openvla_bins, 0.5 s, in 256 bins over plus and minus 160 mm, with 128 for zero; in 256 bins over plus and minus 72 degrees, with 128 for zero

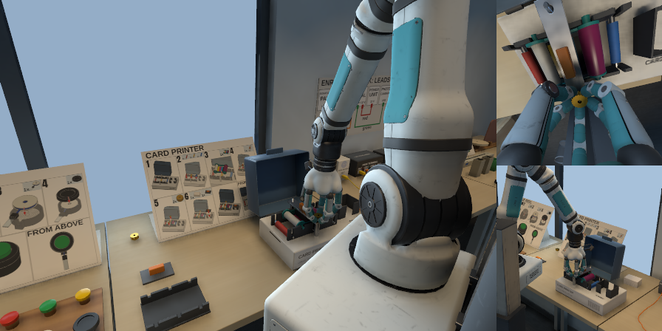R 202 145 795, -1 93 37, 74 25 -62, 19, tips 0 -19 146, 18 -7 146, 13 13 146, -8 13 146, -16 -3 146. Base. Camera 567, 1 -93 -37

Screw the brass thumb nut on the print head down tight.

128 128 128 128 141 133 7 128 132 125 124 132 123 122 125 123 130 123 123 134 124 123 128 128 128
